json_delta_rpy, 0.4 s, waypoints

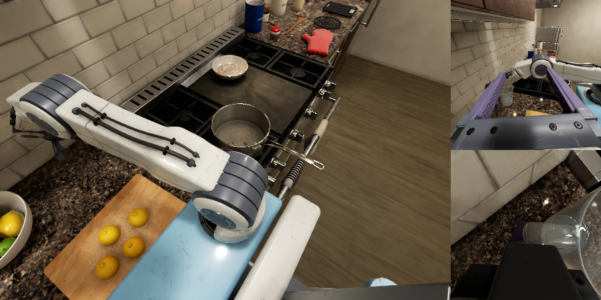R 923 -152 52, 34 -37 -87, -69 -72 4, 10. L 602 105 489, 27 -96 -8, -96 -27 11, 80. Camera 202 -59 678, 33 -47 -82, -81 -58 0

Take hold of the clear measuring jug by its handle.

{"right": {"position": {"x": -56.2, "y": -120.3, "z": 55.7}, "rotation": {"roll": 2.4, "pitch": -2.4, "yaw": 4.9}, "grip": 0.00}, "left": {"position": {"x": -0.5, "y": 0.0, "z": 0.4}}}
